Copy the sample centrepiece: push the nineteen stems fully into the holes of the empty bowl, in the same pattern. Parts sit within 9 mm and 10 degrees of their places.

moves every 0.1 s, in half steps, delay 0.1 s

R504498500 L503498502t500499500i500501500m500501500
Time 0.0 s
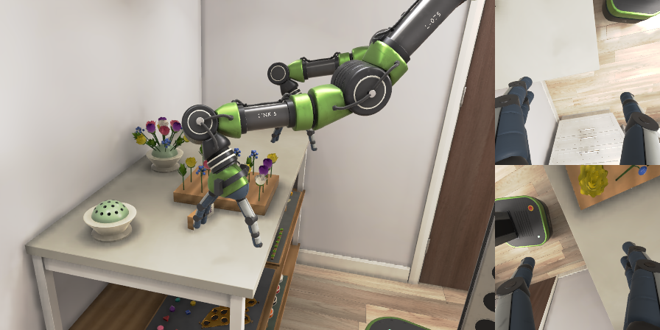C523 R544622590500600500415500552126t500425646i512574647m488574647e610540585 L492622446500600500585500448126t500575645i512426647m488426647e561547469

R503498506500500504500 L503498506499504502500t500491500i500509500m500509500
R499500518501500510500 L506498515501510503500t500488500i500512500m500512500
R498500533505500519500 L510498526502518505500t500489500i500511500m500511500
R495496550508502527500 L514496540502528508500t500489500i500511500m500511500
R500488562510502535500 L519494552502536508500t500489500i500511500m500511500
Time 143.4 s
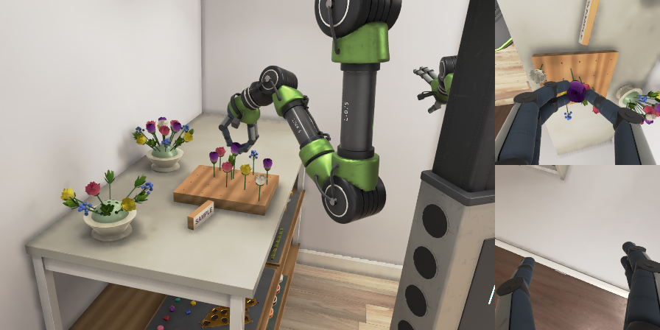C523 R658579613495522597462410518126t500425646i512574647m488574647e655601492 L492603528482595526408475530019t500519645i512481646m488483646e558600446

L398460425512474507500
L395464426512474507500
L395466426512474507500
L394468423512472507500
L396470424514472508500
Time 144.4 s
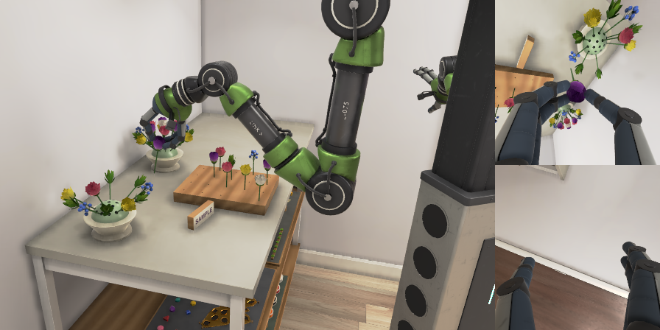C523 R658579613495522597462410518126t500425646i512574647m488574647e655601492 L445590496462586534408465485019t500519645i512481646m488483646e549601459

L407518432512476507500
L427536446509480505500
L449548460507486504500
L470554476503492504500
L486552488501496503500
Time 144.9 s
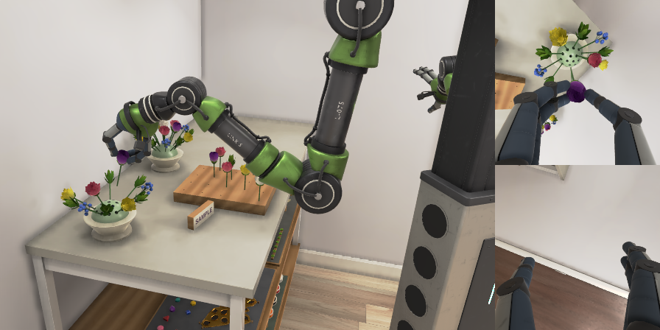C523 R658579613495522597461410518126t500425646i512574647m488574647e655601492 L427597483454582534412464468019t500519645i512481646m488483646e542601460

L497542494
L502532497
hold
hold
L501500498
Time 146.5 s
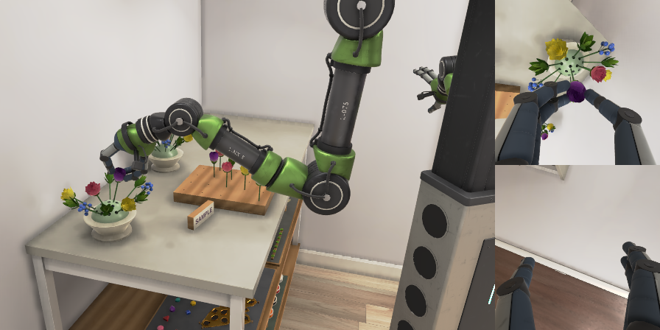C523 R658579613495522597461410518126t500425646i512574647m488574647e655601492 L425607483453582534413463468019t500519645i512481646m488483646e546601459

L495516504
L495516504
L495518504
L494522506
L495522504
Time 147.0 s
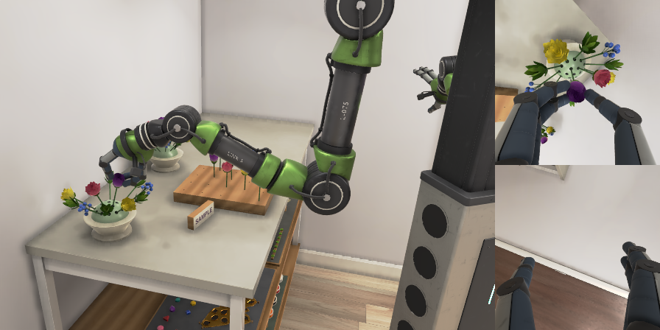C523 R658579613495522597461410518126t500425646i512574647m488574647e655601492 L424611484453582534413463468019t500519645i512481646m488483646e546601459

L498516503
hold
hold
L501498498
hold
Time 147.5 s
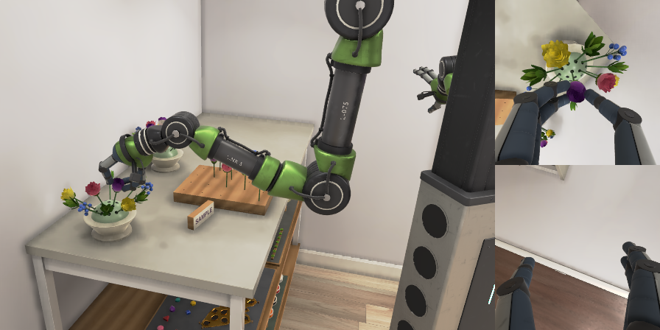C523 R658579613495522597461410518126t500425646i512574647m488574647e655601492 L423614485453582534413463468019t500519645i512481646m488483646e546601459

hold
hold
hold
hold
hold
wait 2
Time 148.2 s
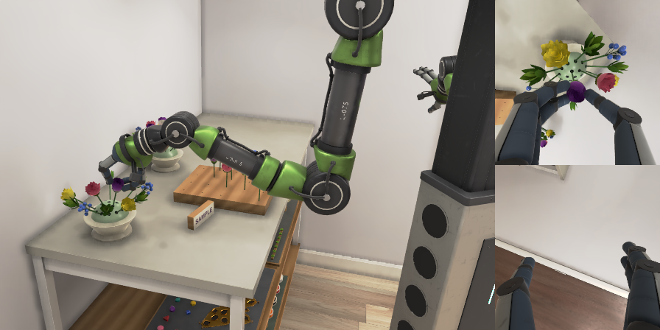C523 R658579613495522597461410518126t500425646i512574647m488574647e655601492 L423614485453582534413463468019t500519645i512481646m488483646e546601459

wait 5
Lt500497499i500503499m500503499
Lt500499500i500501500m500501500
Lt500501500i500499500m500499500
Lt500503500i500497500m500497500
Lt500504500i500496500m500496500
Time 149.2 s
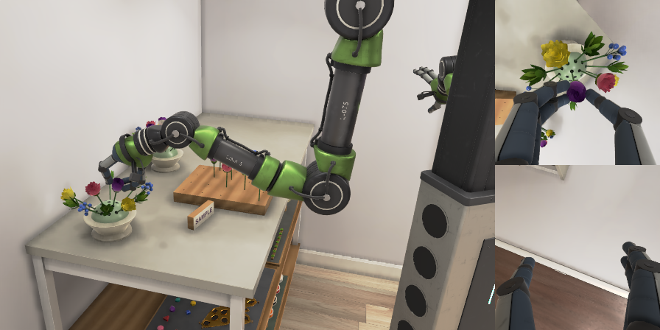C523 R658579613495522597461410518126t500425646i512574647m488574647e655601492 L423614485453582534413463468021t500520645i512481647m488482647e546601459

Lt500507500i500492500m500492500
Lt500510500i500490500m500489500
Li500492500
hold
hold
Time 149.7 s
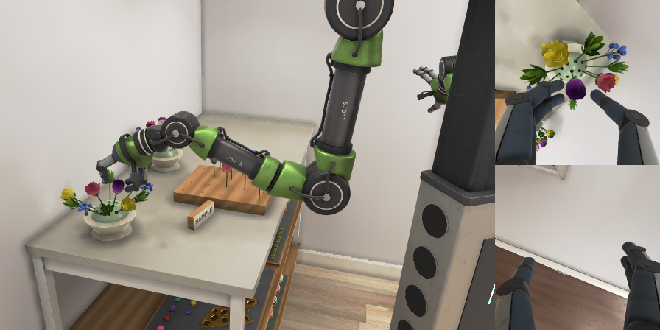C523 R658579613495522597461410518126t500425646i512574647m488574647e655601492 L423614485453582534413463468043t500530645i512470647m488471647e546601459

L505492496t500501500
L512480491
L519464486
L527452485
L533450493503500499500
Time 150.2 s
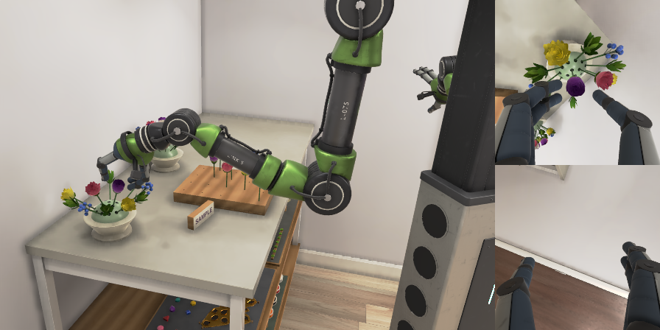C523 R658579613495522597461410518126t500425646i512574647m488574647e655601492 L425610484453582534413463468045t500532645i512469647m488469647e547601459

L542454512505500498500
L554466535509502496500
L571480558510504494500
L584494574513506493500
L592502586516506493500
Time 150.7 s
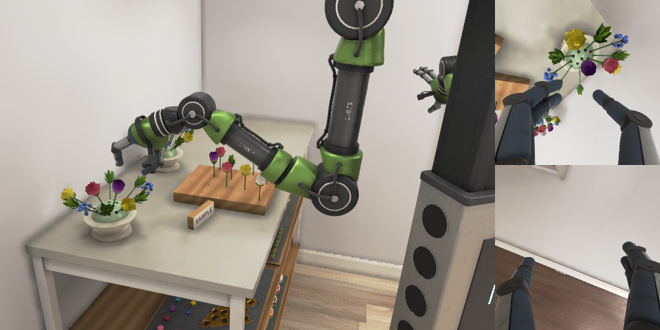C523 R658579613495522597461410518126t500425646i512574647m488574647e655601492 L436603490456581538411467467045t500532645i512469647m488469647e554601458

L593508588516506493500
L594512591516506493500
L591516592516508493500
L591520592517508491500
L589522591517508491500
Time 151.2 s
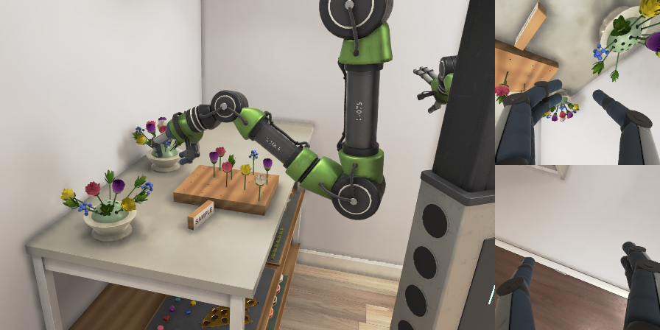C523 R658579613495522597462410518126t500425646i512574647m488574647e655601492 L457605511462578549409475468045t500532645i512469647m488469647e565599450

L589524591516506493500
L588524593516506493500
L588526593516506493500
L587526594517508491500
L587528594515508490500
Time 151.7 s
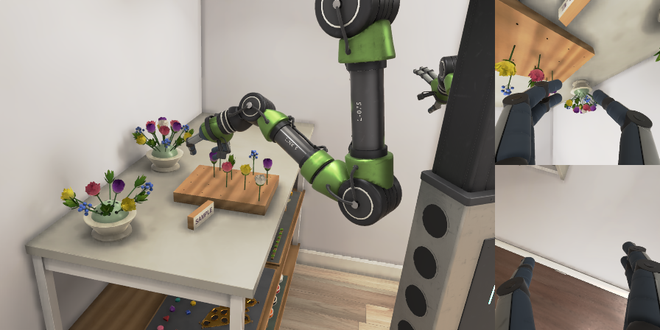C523 R658579613495522597462410518126t500425646i512574647m488574647e655601492 L477610532468574559406484470045t500532645i512469647m488469647e564598442

L585528593515508490500
L585530593516506493500
L584530592516506493500
L583532590516506493500
L577530584514506492500
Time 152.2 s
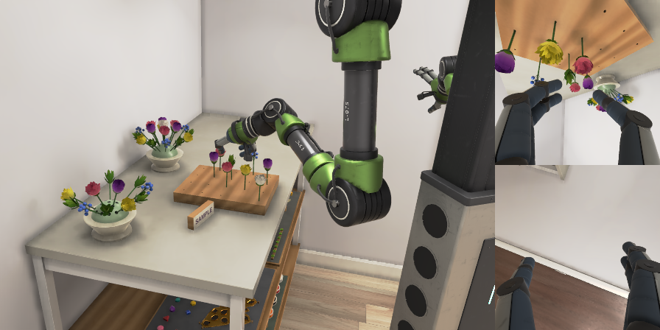C523 R658579613495522597462410518126t500425646i512574647m488574647e655601492 L496617554476568569404493473045t500532645i512469647m488469647e556599442

L568530575513506493500
L556528563510506494500
L546526553507504495500
L530526544506504497500
L516528537
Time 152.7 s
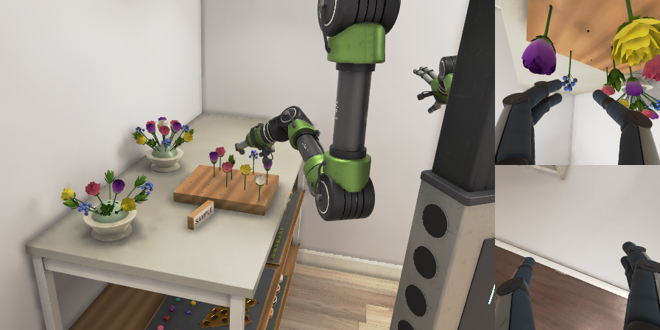C523 R658579613495522597462410518126t500425646i512574647m488574647e655601492 L508623568481564575403499476045t500532645i512469647m488469647e553600447

L503528531
L497524526
L496518520
hold
hold
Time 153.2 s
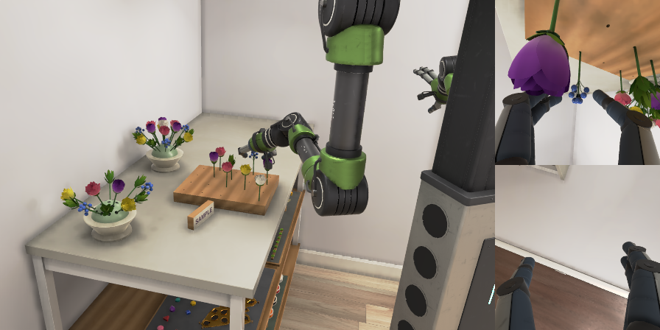C523 R658579613495522597462410518126t500425646i512574647m488574647e655601492 L510629576482563576403500477045t500532645i512469647m488469647e551601453

hold
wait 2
Lt500495500i500505500m500505500
hold
Li500505500m500505500
Lt500495500i500505500m500505500
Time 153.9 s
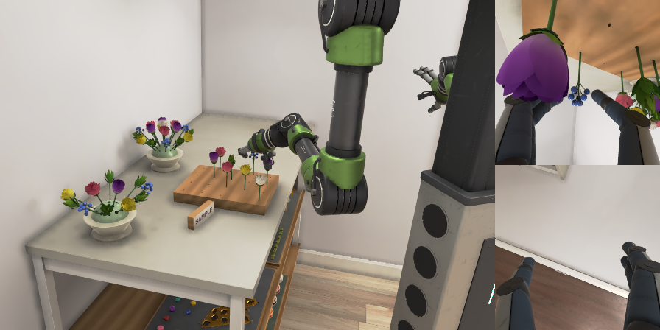C523 R658579613495522597462410518126t500425646i512574647m488574647e655601492 L510629576482563576403500477038t500528645i512473647m488473647e551601453

Lt500495500i500505500m500505500
Li500505500m500505500
Lt500495500i500505500m500505500
Lt500496500i500505500m500505500
Lt500496500i500505500m500505500
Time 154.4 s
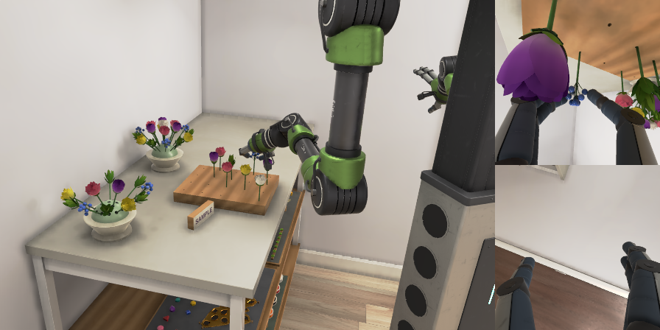C523 R658579613495522597462410518126t500425646i512574647m488574647e655601492 L510629576482563576403500477025t500522645i512479647m488480647e551601453

Lt500501500i500505500m500501500
Lt500499500i500501500m500501500
Lt500495499i500502499m500503499
Lt500492498i500503499m500504499
Lt500494498i500502499
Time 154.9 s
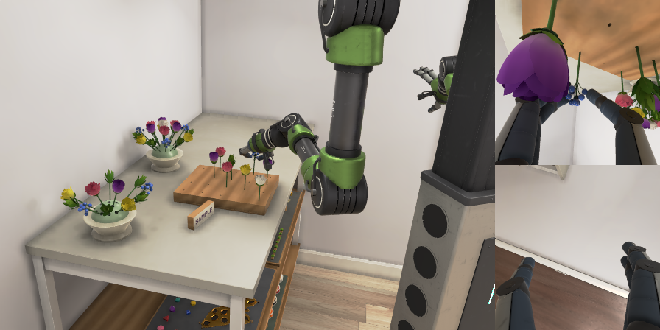C523 R658579613495522597462410518126t500425646i512574647m488574647e655601492 L510629576482563576403500477022t500521646i512482647m488481647e551601453

L499490497i500504499m500505499
L499474497
L501454498
L501440498
L499426497
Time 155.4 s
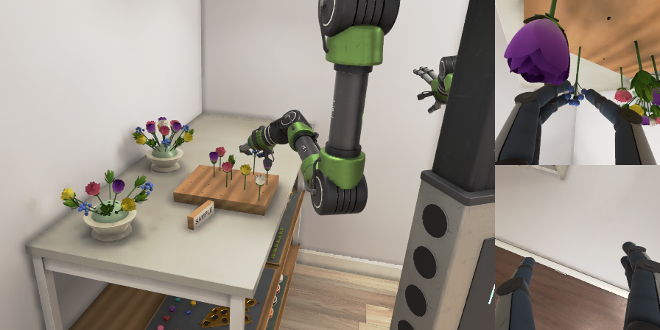C523 R658579613495522597462410518126t500425646i512574647m488574647e655601492 L510624576482563576403500477021t500520645i512482647m488482647e551601454

L496412495498500499500
L484402491497498498500t500494498
L468396484496498495500i500505498
L445402472492496493500m500505498
L422414459487496490500
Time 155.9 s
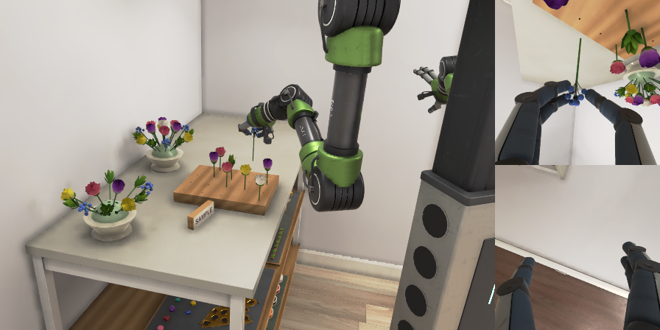C523 R658579613495522597462410518126t500425646i512574647m488574647e655601492 L506605575483565574403501476021t500520645i512482647m488482647e550601460

L402432450483494489500
L390450443482494488500
L382464441481492485500
L380476440481492485500t500493498
L378484439480492487500
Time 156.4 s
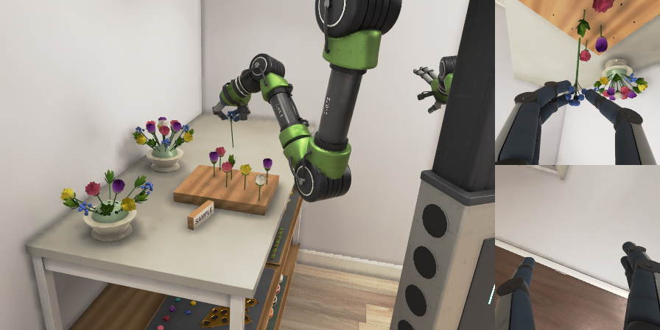C523 R658579613495522597462410518126t500425646i512574647m488574647e655601492 L484592563486575565405508471020t500520645i512482646m488482646e541599473

L379492437480492487500
L379496437478492486500
L378500439478492486500
L378504439480492487500
L378510439480492487500
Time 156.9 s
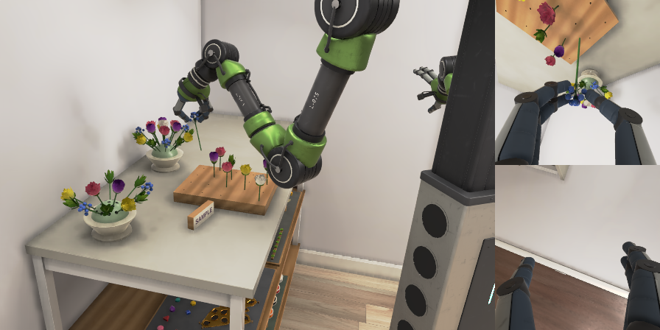C523 R658579613495522597462410518126t500425646i512574647m488574647e655601492 L459591551492584553407513465020t500520645i512482646m488482646e528596480

L381514438480492487500
L380516440480492487500
L383518439480492487500
L383520439480492487500
L383524439480492487500
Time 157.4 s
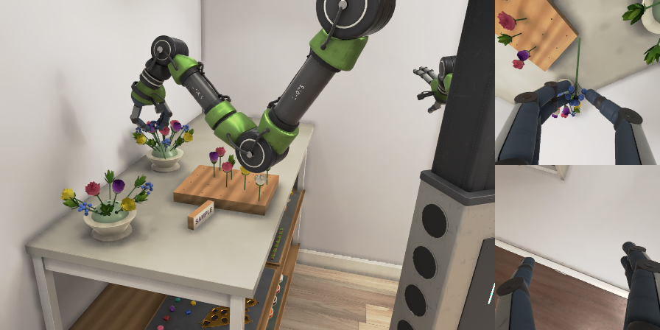C523 R658579613495522597461410518126t500425646i512574647m488574647e655601492 L430595537500593538411518457020t500520645i512482646m488482646e506585485

L382528441480492487500
L385534443480492487500
L391538444481494489500
L400542449483494490500
L414544457486494492500
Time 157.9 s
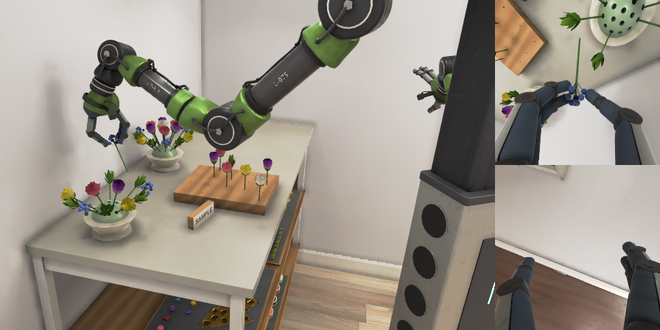C523 R658579613495522597461410518126t500425646i512574647m488574647e655601492 L404603524510597524416521450020t500520645i512482646m488482646e487571486

L433546465488496493500
L453548474491496495500
L470544483
L486538492
L497528496
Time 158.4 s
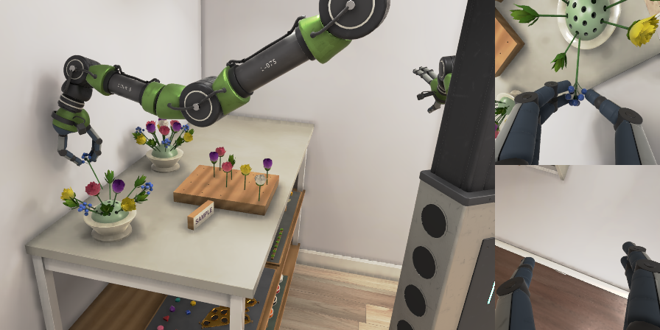C523 R658579613495522597461410518126t500425646i512574647m488574647e655601492 L391613517515597517419522446020t500520645i512482646m488482646e478561486

L501514498499500502500
L503504499
hold
hold
hold
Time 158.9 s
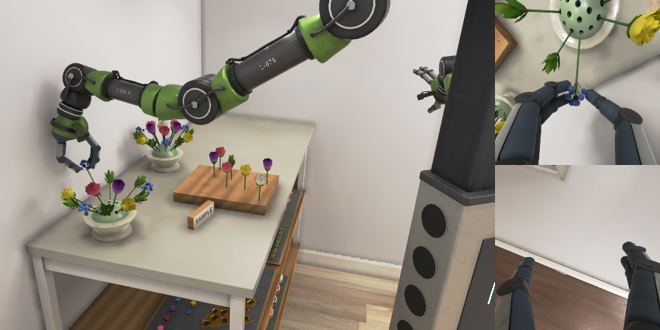C523 R658579613495522597461410518126t500425646i512574647m488574647e655601492 L390617517514598517419521446020t500520645i512482646m488482646e478561486

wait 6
L505496498
hold
hold
hold
L506504494
L508512490
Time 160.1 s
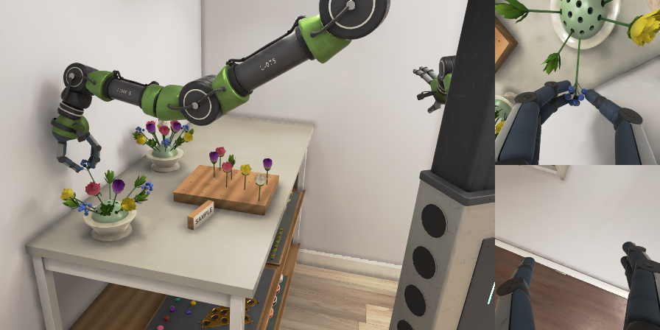C523 R658579613495522597461410518126t500425646i512574647m488574647e655601492 L391617517514598517419521446020t500520645i512482646m488482646e478561486

L509516489
L509512489
L510508490
L511508488
L514510487
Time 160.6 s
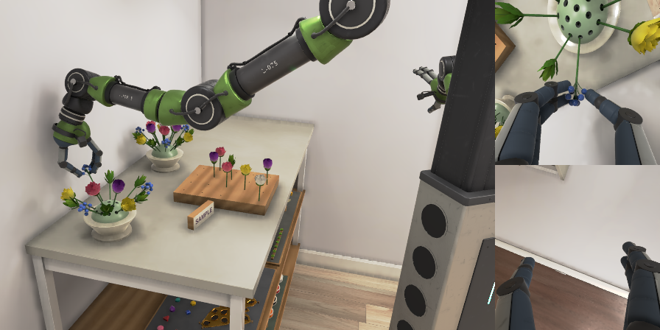C523 R658579613495522597461410518126t500425646i512574647m488574647e655601492 L392620515514598517419521446020t500520645i512482646m488482646e480564485

L515512485
L516514484
L515514485
L513510489
hold
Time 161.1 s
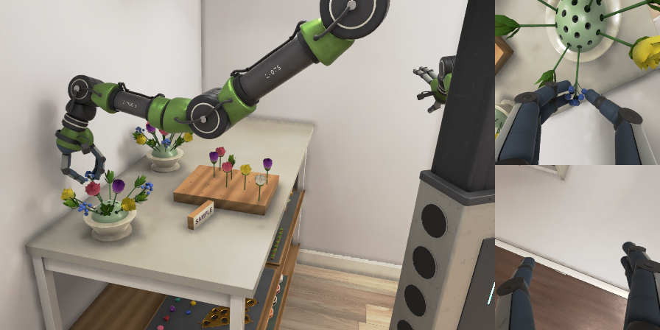C523 R658579613495522597461410518126t500425646i512574647m488574647e655601492 L395624512514598517419521446020t500520645i512482646m488482646e483568483

hold
hold
hold
L503498499
hold
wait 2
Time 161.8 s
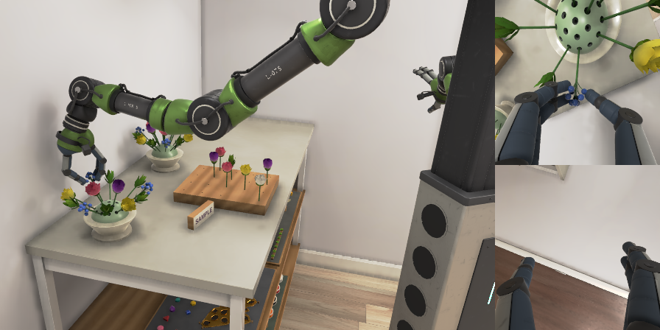C523 R658579613495522597461410518126t500425646i512574647m488574647e655601492 L395624512514598517419521446020t500520645i512482646m488482646e483569483

hold
hold
hold
hold
hold
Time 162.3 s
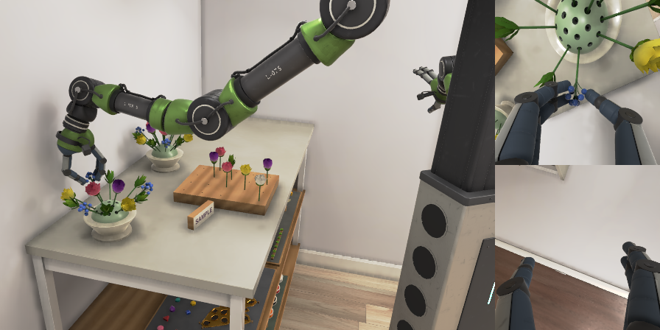C523 R658579613495522597461410518126t500425646i512574647m488574647e655601492 L395624512514598517419521446020t500520645i512482646m488482646e483569483

hold
Lt500494499
Lt500497499i500502499m500502499
Lt500501500i500499500m500499500
Lt500502500i500498500m500498500
Lt500503500i500497500m500497500
Lt500504500i500496500m500496500
Lt500509500i500490500m500490500
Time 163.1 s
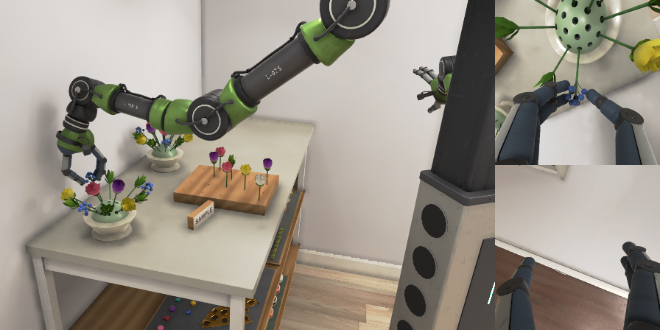C523 R658579613495522597461410518126t500425646i512574647m488574647e655601492 L395624512514598517419521446024t500522645i512480646m488480646e483569483

Lt500509500i500490500m500490500
hold
hold
hold
L502486497
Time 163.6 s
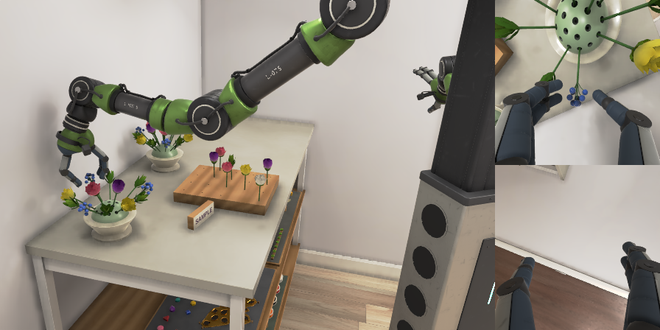C523 R658579613495522597461410518126t500425646i512574647m488574647e655601492 L395624512514598517419521446045t500532645i512470646m488469647e483569483

L499470493
L499458493
L501454494502500501500
L517462503505504503500
L537470511509506505500
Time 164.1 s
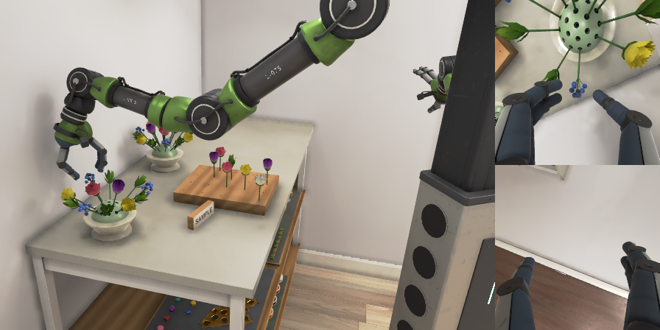C523 R658579613495522597461410518126t500425646i512574647m488574647e655601492 L395617511513598518418521446045t500532645i512469646m488469647e483569482

L564480524514510508500
L583482532517512510500
L601486540521514512500
L612488546524516514500
L620492551527516513500
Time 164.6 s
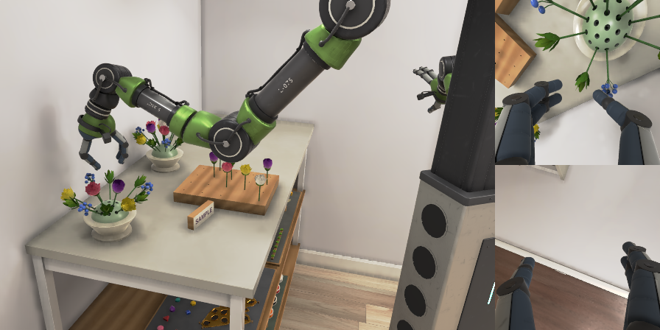C523 R658579613495522597461410518126t500425646i512574647m488574647e655601492 L413613519507595529412520457045t500532645i512469646m488469647e500584479

L622494552527518513500
L624496553527518513500
L624498553526518515500
L624500553528518516500
L621502554529518514500
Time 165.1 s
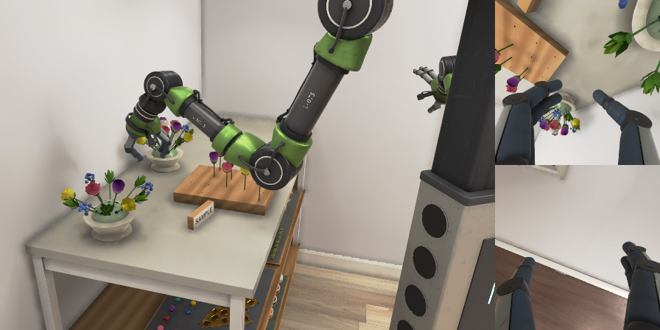C523 R658579613495522597461410518126t500425646i512574647m488574647e655601492 L440613532502588547405517473045t500532645i512469646m488469647e524596473

L621504554527518513500
L618506554527518513500
L620508555527518513500
L618512554529518514500
L617514556527518513500
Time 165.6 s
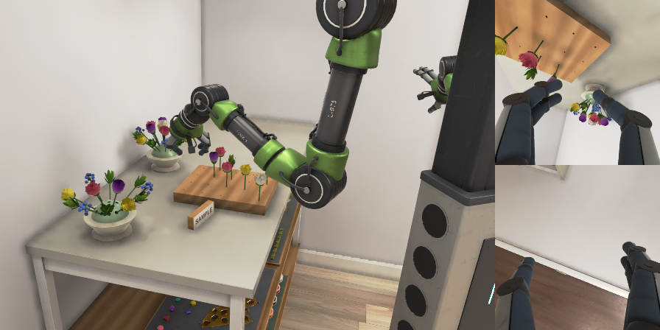C523 R658579613495522597461410518126t500425646i512574647m488574647e655601492 L466614545500577564401510489045t500532645i512469646m488469647e547601461

L615518557526516515500
L604524556523516513500
L589528550521514512500
L567534544517510507500
L548540538513508505500
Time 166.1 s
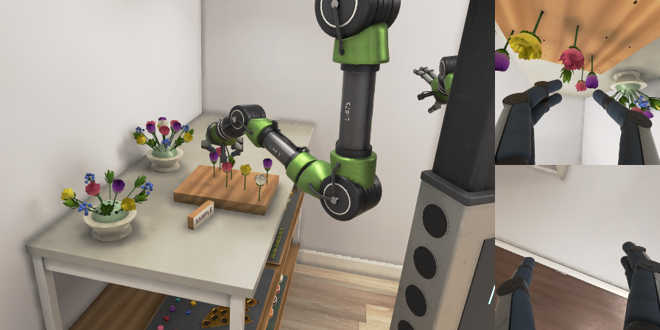C523 R658579613495522597462410518126t500425646i512574647m488574647e655601492 L488619557501565576400501501045t500532645i512469646m488469647e558600449

L527542533
L513540530
L505532528
L502524526
L500514516
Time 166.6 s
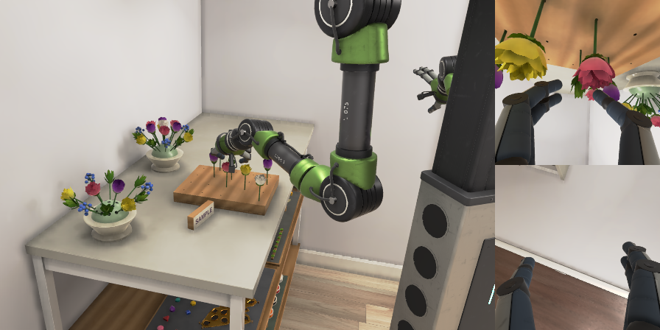C523 R658579613495522597462410518126t500425646i512574647m488574647e655601492 L491627564502563578400500503045t500532645i512469646m488469647e557600450

L501506507
hold
hold
L501500498
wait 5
L499500497
hold
hold
L498498499
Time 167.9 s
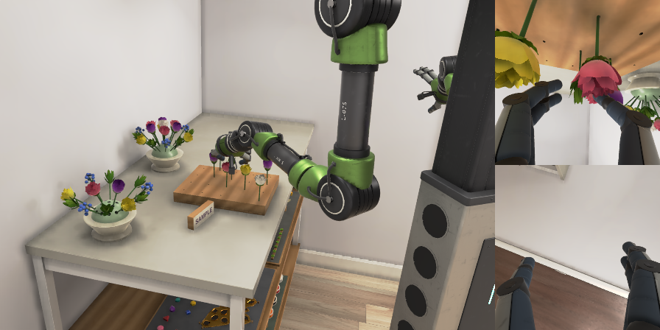C523 R658579613495522597462410518126t500425646i512574647m488574647e655601492 L491629565502563578400500503045t500532645i512469646m488469647e556600450

hold
hold
Lt500498500i500501500m500502500
Lt500495500i500505500m500505500
hold
Lt500495500i500505500m500505500
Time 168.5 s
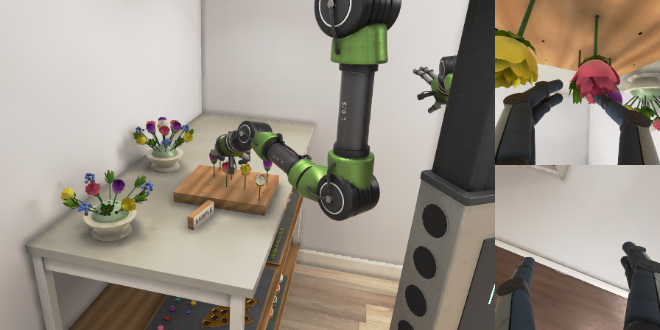C523 R658579613495522597462410518126t500425646i512574647m488574647e655601492 L491629565502563578400500503039t500528646i512472646m488473647e556600450

Lt500495500i500505500m500505500
Lt500495500i500505500m500505500
Lt500495500i500505500m500505500
Lt500495500i500505500m500505500
Lt500495500i500505500m500505500
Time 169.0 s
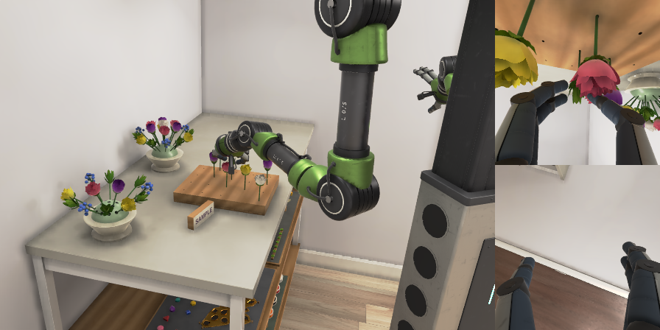C523 R658579613495522597462410518126t500425646i512574647m488574647e655601492 L491629565502563578400500503025t500522646i512479646m488479646e556600450

Lt500495500i500501500m500505500
Lt500501500i500499500m500505500
Lt500501500m500505500
Lm500505500
Li500501500m500502500
